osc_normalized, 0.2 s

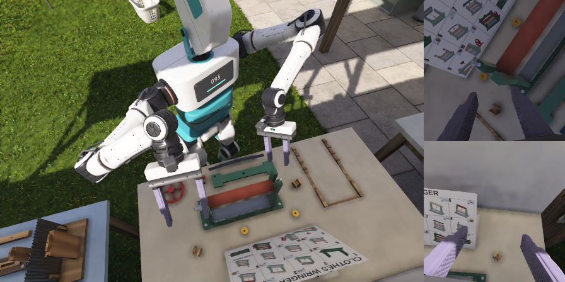R 481 -402 453, 53 -31 -79, -50 -87 0, 89. L 503 -8 279, 42 -19 -89, -88 -29 -36, 55. Base. Camera 656 -399 1017, -46 30 -84, 66 75 -9

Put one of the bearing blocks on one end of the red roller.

[0.000, 0.000, 0.000, 0.000, 0.000, 0.000, -0.39, 0.079, 0.215, -0.031, -0.102, 0.029, 0.209, 0.14, 0.000, 0.000, 0.000]
